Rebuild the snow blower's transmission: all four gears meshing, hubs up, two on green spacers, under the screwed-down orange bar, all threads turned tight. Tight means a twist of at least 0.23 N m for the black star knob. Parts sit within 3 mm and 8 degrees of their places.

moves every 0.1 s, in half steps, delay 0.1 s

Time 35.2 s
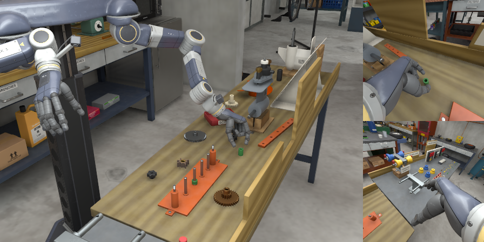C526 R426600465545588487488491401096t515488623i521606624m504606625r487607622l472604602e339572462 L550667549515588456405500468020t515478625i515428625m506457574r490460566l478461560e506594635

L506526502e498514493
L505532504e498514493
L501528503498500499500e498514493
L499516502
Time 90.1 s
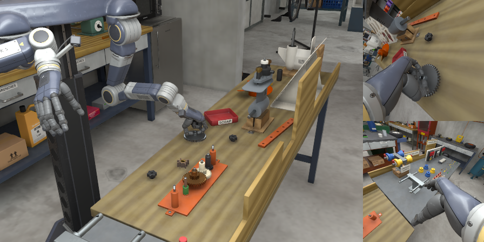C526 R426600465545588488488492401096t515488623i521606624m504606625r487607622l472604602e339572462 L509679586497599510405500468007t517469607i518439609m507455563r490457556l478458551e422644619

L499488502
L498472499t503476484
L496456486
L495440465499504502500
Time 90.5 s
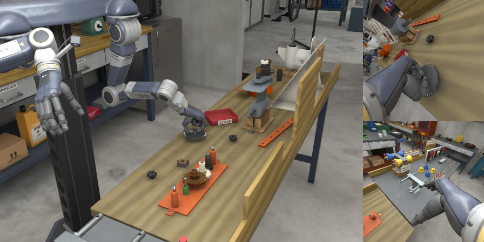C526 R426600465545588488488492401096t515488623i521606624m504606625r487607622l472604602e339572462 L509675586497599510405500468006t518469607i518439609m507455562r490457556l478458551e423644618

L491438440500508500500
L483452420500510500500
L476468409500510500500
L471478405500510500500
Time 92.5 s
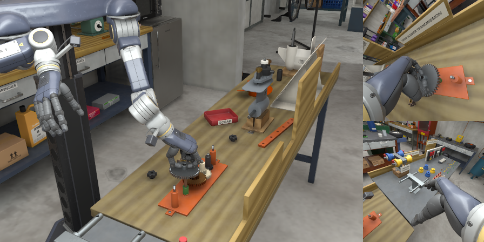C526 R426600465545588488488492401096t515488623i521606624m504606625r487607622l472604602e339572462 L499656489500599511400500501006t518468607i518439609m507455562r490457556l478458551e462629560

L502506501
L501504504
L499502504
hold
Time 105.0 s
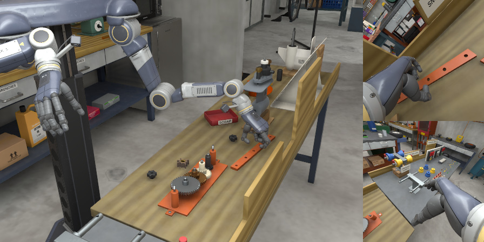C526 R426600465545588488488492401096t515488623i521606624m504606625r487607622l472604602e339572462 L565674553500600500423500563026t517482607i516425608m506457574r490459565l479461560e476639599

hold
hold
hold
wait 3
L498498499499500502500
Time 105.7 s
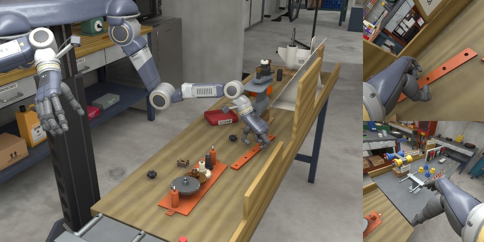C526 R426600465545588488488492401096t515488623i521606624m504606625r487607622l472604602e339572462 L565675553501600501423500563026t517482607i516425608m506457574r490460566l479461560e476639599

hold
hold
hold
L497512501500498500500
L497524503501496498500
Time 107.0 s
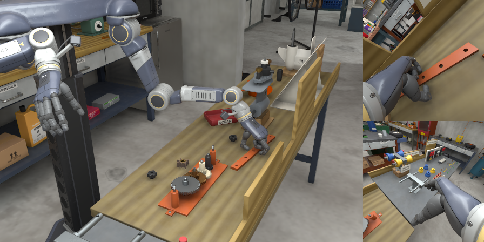C526 R426600465545588488488492401096t515488623i521606624m504606625r487607622l472604602e339572462 L565681553500600500421500562026t517482607i516425607m506457574r490460566l479461560e474640599

Lt500495500i500505500
Li500505500
Li500505500
Li500505500
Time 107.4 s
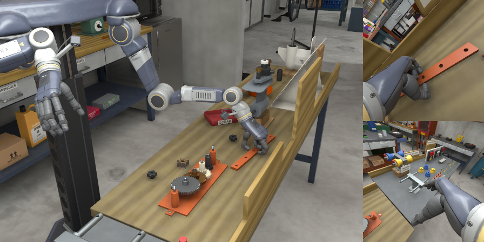C526 R426600465545588488488492401096t515488623i521606624m504606625r487607622l472604602e339572462 L565682553500600500421500562018t517477607i517430608m506457574r490460566l479461560e474640599

Lt501497500i501505500
Lt501497500i501505500
Lt500500499i500501500
Lt500492497i501508496m500500499r500500498l500500499
Lt501482492i503517490m500500497r500500497l501500497
Lt503475489i505522486r500500497
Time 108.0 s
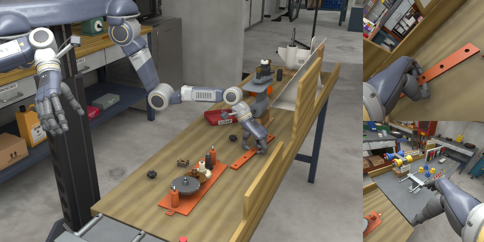C526 R426600465545588488488492401096t515488623i521606624m504606625r487607622l472604602e339572462 L565682553500600500421500562014t517475606i518435608m506457574r490460566l479461559e474640599

Lm500500497r500500497l501499497
Lt503474487i506524485m500500497r500500497
L500498500i505524485m500500497r500500497l500500498
Lm500500497r500500497l500500498
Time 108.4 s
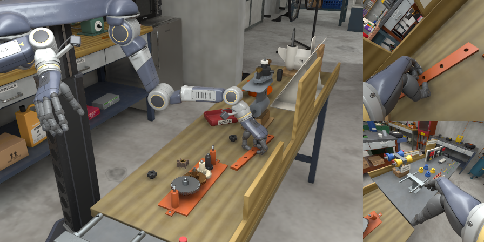C526 R426600465545588488488492401096t515488623i521606624m504606625r487607622l472604602e339572462 L565681553500600500421500562013t517474607i517435608m506457570r490460562l479460556e474640599

L499496502
Li505525484m500500497r500499497l500499498
hold
hold
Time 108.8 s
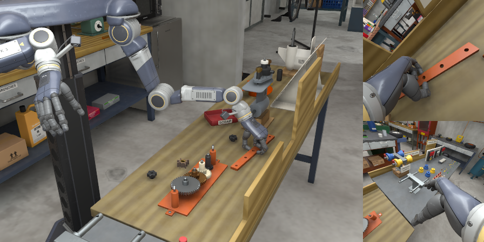C526 R426600465545588488488492401096t515488623i521606624m504606625r487607622l472604602e339572462 L565681553500600500421500562013t518474607i518435609m506456566r490460559l479460553e474640599

L498496499t502475486m500499498r500499499l500499499
hold
hold
L499496502m500499499r500499499l500499499
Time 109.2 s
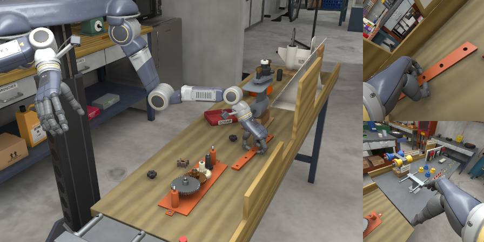C526 R426600465545588488488492401096t515488623i521606624m504606625r487607622l472604602e339572462 L565681553500600500421500562013t518474608i518435609m506456563r490459557l478459552e474640599

L499494502
L497480501
L492462497
L480444485500498500500
L464432469
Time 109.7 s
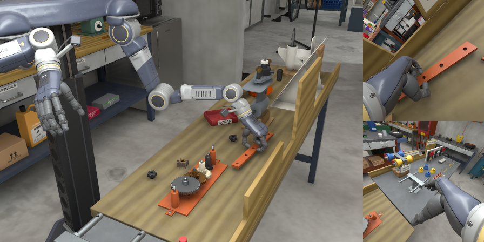C526 R426600465545588488488492401096t515488623i521606624m504606625r487607622l472604602e339572462 L565677553500600500421500562014t518474608i518435609m506455563r490458556l478458551e474640598

L447432456500496500500
L435436448500494500500
L428450439501494503500
L425464436501494503500
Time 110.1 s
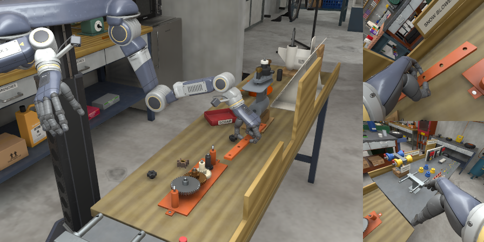C526 R426600465545588488488492401096t515488623i521606624m504606625r487607622l472604602e339572462 L552661542501600500419501559014t518474608i518435609m506455562r490458556l478458551e471641595

L424476433500494500500e484504490
L422484433500494500500
L420486432500494500500
L420488432500494500500
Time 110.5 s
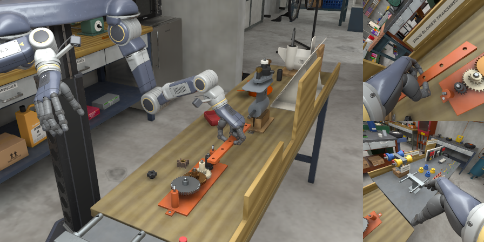C526 R426600465545588488488492401096t515488623i521606624m504606625r487607622l472604602e339572462 L535657527500600500416500555014t518474608i518435609m506455562r490458556l478458551e467642592

L420488432499496502500
L422486433499496502500
L426488439500494500500
L432490445
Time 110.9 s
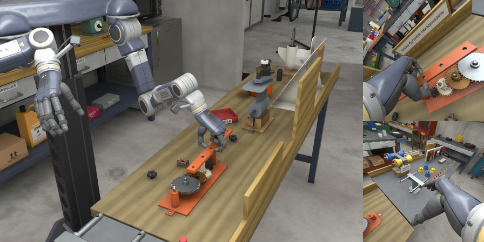C526 R426600465545588488488492401096t515488623i521606624m504606625r487607622l472604602e339572462 L517654511500600500414500551014t518474608i518435609m506455562r490458556l478458551e466641586

L449498459499496502500
L467506472
L483510488t500475486i505525483r499499500
L492510497
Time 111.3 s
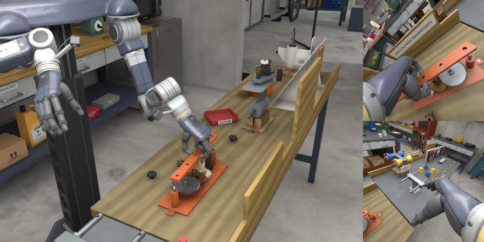C526 R426600465545588488488492401096t515488623i521606624m504606625r487607622l472604602e339572462 L508654503500600500413500549014t518474608i518435609m506455562r490458556l478458551e465640582

L497508501
L499504502
L501502503
hold
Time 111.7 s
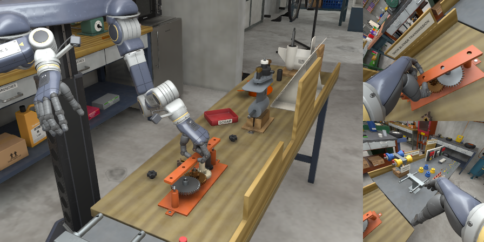C526 R426600465545588488488492401096t515488623i521606624m504606625r487607622l472604602e339572462 L507656502500600500413500549013t516473608i519435609m506455562r489457556l478458551e464640583

hold
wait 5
L501498504
hold
hold
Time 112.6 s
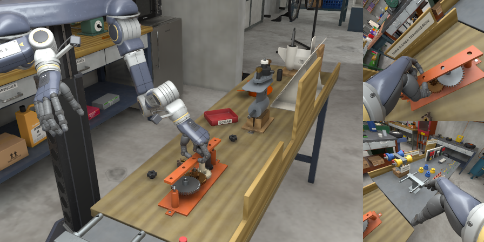C526 R426600465545588488488492401096t515488623i521606624m504606625r487607622l472604602e339572462 L507657502500600500413500549013t516473608i519435609m506455562r489457556l478458551e464641583

hold
L500502500501494498500
L500508500501490498500
L500510500498492499500
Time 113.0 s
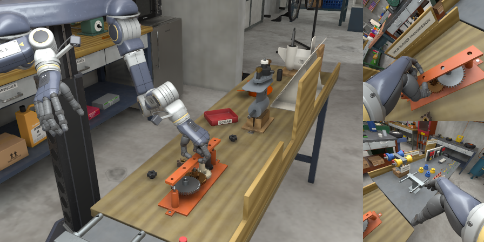C526 R426600465545588488488492401096t515488623i521606624m504606625r487607622l472604602e339572462 L507657502500600501411500547013t516473608i519435609m506455562r489457556l478458551e464640583

L500510500500494500500
L499508502500496500500
L499508502t504475486
L499514504
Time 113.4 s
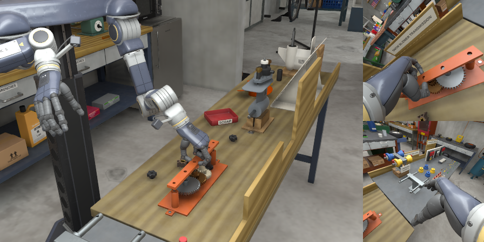C526 R426600465545588488488492401096t515488623i521606624m504606625r487607622l472604602e339572462 L507660502500600500410500543013t516473608i519435609m506455562r489457556l478458551e464641583

L499516504
L499516502
L499514502
L499510502
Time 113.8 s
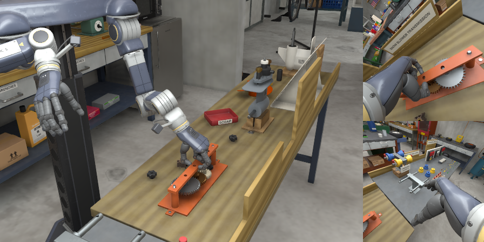C526 R426600465545588488488492401096t515488623i521606624m504606625r487607622l472604602e339572462 L507664502500600500410500543014t516473608i519435609m506455562r489457556l478458551e463641584

L499510502
hold
L499500504500498500500
hold
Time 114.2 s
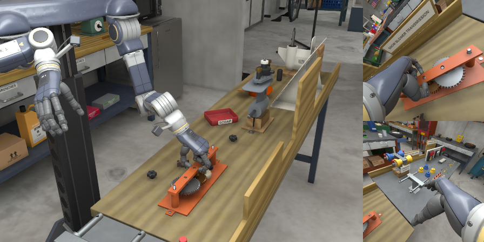C526 R426600465545588488488492401096t515488623i521606624m504606625r487607622l472604602e339572462 L507665502501600500410501543014t516473608i519435609m506455562r489457556l478458551e462642584

hold
L499502502t503480490i503522487
Lt503480493i502520493m500500501
Lt503492508i498504510m500501503r500500501l500501501
Lt498517517i496476517m500501506r500502504l501502502
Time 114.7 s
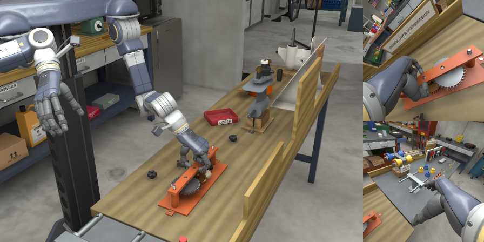C526 R426600465545588488488492401096t515488623i521606624m504606625r487607622l472604602e339572462 L507665502501600500410501543013t516473609i518435611m506455563r489457556l478458551e462642584

Lt497533514i497461511m500502508r501504505l501501503
Lt499534506i499468503m500501508r500501504l501501504
Lt501523498r500500503
Lt501510498i501494499r500500502l501502504
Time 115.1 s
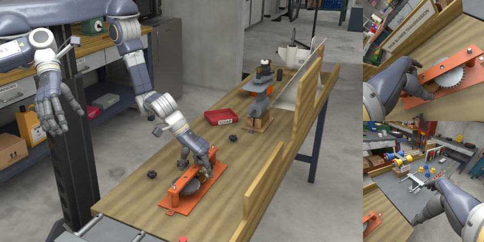C526 R426600465545588488488492401096t515488623i521606624m504606625r487607622l472604602e339572462 L507666502500600500409500542063t515506625i515398625m506457573r490460561l479460555e462642584

Lr500500502
Lm500500501r500500502
L499496502t500496501i500504501r500500503l500500502
L499482502t500488501i500512501
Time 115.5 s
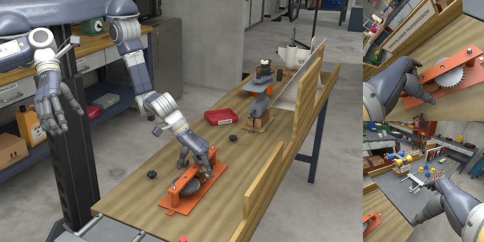C526 R426600465545588488488492401096t515488623i521606624m504606625r487607622l472604602e339572462 L507666502500600500409500542070t515512623i515396624m506457574r490460564l479462558e462642584

L499464504t500485501i500512500
L487444508494500504500t500487500i500508499
L470432513487500506500t500489500i500509500
L450446523478498509500t499492500
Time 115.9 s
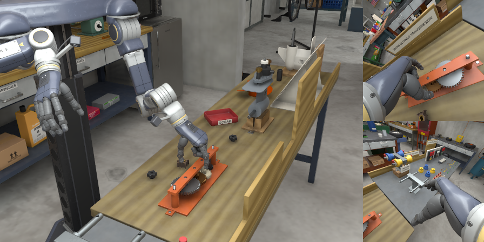C526 R426600465545588488488492401096t515488623i521606624m504606625r487607622l472604602e339572462 L505656502499600497409500542046t515495624i516411625m506457575r490460566l479461560e463641583

L433472530469496515500t500488500i500512500m500500499r500500499l500499499
L425508533467496516500t500498500i500501500m500499500r500499500l500499500
L422538535467496516500t500497500i499503500r500500501
L421550534468494514500t501489499i501513498m500500499r500500499l501500500
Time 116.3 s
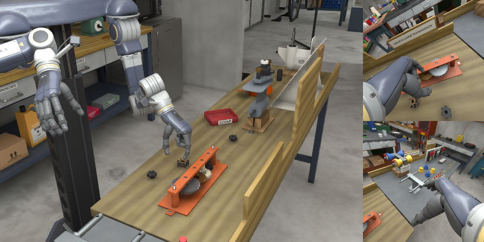C526 R426600465545588488488492401096t515488623i521606624m504606625r487607622l472604602e339572462 L490653508489596474408500540033t515486625i515419626m506456574r490459566l479461559e454646593

L423550533468494514500t502473494i503529493m500500497r500500497l500500497
L431546529470496513500t500502500i500498500m500501500r500501500l500501500
L445540523475498511500r500500501l500500501
L465532515485500506500m500500502r500500502
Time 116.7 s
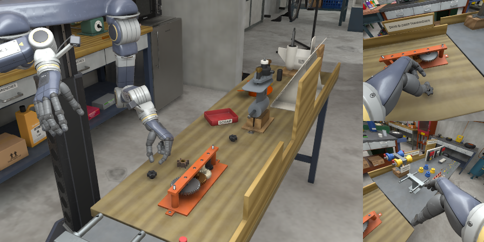C526 R426600465545588488488492401096t515488623i521606624m504606625r487607622l472604602e339572462 L473664513481586452407500536016t516475623i516432624m506457573r490460565l479461558e434646616

L485524507493500502500
L495516502
L499508502
hold
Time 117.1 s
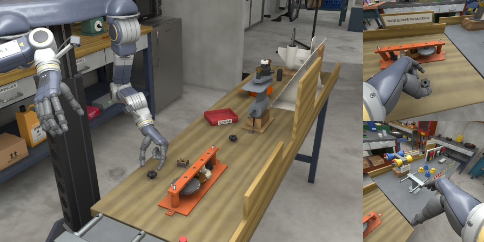C526 R426600465545588488488492401096t515488623i521606624m504606625r487607622l472604602e339572462 L470668514480583448407500536031t515485624i515422625m506456574r490460566l479461559e428644623

L501500503
hold
L499500502
L499500502
hold
L499500502500498500500
L499506502500496500500
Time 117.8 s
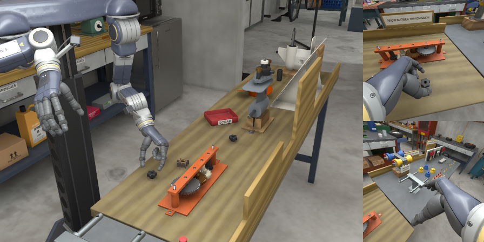C526 R426600465545588488488492401096t515488623i521606624m504606625r487607622l472604602e339572462 L470669514480583448407500536031t515485624i515422625m506456574r490460566l479461559e428644623

L499512504500494500500
L499520504500494500500
L499524502499494502500
L499524502
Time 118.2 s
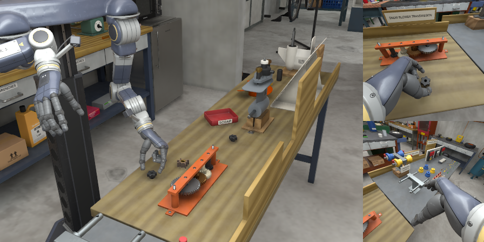C526 R426600465545588488488492401096t515488623i521606624m504606625r487607622l472604602e339572462 L470672514482583447405500532031t515485624i515422625m506456574r490460566l479461559e428644623

L499520502
L501510503
hold
hold
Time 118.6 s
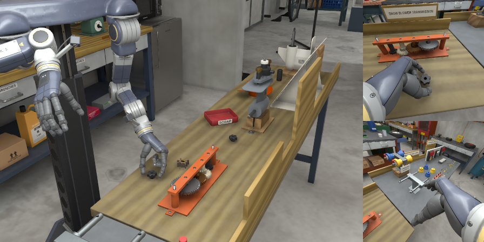C526 R426600465545588488488492401096t515488623i521606624m504606625r487607622l472604602e339572462 L470676514482583447405499531031t515485624i515422625m506456574r490460566l479461559e427643624

hold
Lt500494500i500505500
hold
Lt500495500i500505500
Lt500496500i500505500
Lt500496500i500505500
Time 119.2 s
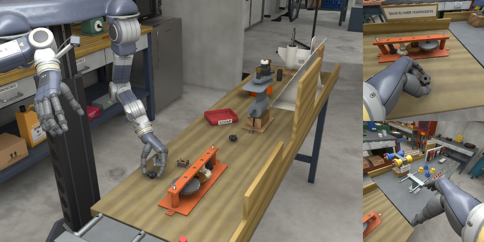C526 R426600465545588488488492401096t515488623i521606624m504606625r487607622l472604602e339572462 L470676514482583447405499531023t515480624i515427626m506456574r490460566l479461559e427643624

Lt500496500i500505500
Lt500496500i500505500
Lt500496500i500505500
Lt500495500i500506500
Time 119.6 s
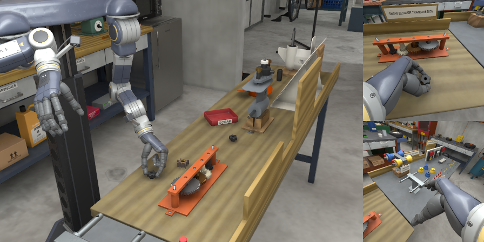C526 R426600465545588488488492401096t515488623i521606624m504606625r487607622l472604602e339572462 L470676514482583447405499531016t515475624i516433626m506456574r490460566l479461559e427643624

Lt500497499i500503499
Lt500493498i501507498m500500498r500500498l500500499
Lt501488497i502511496m500500497r500500497l501500497
Lt501487497i502512496m500500497r500500497
